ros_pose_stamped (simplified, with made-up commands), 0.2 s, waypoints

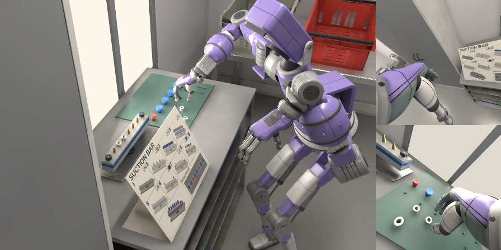R 355 -428 856, 0 0 -100, 76 -65 0, 32, tips 15 23 124, 24 70 125, 6 70 125, -10 40 66. L 434 388 1221, 0 0 -100, -100 0 0, 96, tips 15 12 123, 21 -106 124, 4 -106 125, -13 -107 122. Base. Camera 953 1166 2033, -28 -73 -62, -93 36 0
right_pose: {position: {x: 0.3555, y: -0.4279, z: 0.8558}, orientation: {x: 0.907, y: 0.420, z: -0.002, w: 0.000}}
right_gripper: {position: 0.0317}
right_thumb: {thumb_x: 0.0148, thumb_y: 0.0235, thumb_z: 0.1244}
right_index: {index_x: 0.0242, index_y: 0.0705, index_z: 0.1252}
right_middle: {middle_x: 0.0064, middle_y: 0.0699, middle_z: 0.1254}
right_ring: {ring_x: -0.0098, ring_y: 0.0404, ring_z: 0.0662}
left_pose: {position: {x: 0.4337, y: 0.3881, z: 1.2212}, orientation: {x: -0.707, y: 0.707, z: -0.001, w: 0.001}}
left_gripper: {position: 0.0960}
left_thumb: {thumb_x: 0.0150, thumb_y: 0.0120, thumb_z: 0.1231}
left_index: {index_x: 0.0211, index_y: -0.1057, index_z: 0.1242}
left_middle: {middle_x: 0.0040, middle_y: -0.1062, middle_z: 0.1253}
left_ring: {ring_x: -0.0125, ring_y: -0.1069, ring_z: 0.1215}
base: {forward: 0.0000, left: 0.0000, turn_left: 0.000}

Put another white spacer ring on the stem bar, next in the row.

right_pose: {position: {x: 0.3546, y: -0.4282, z: 0.8425}, orientation: {x: 0.908, y: 0.420, z: -0.002, w: 0.001}}
right_gripper: {position: 0.0315}
right_thumb: {thumb_x: 0.0149, thumb_y: 0.0234, thumb_z: 0.1244}
right_index: {index_x: 0.0241, index_y: 0.0701, index_z: 0.1252}
right_ring: {ring_x: -0.0098, ring_y: 0.0404, ring_z: 0.0655}
left_pose: {position: {x: 0.4336, y: 0.3875, z: 1.2220}, orientation: {x: -0.707, y: 0.707, z: 0.000, w: 0.000}}
base: {forward: 0.0000, left: -0.0001, turn_left: 0.000}
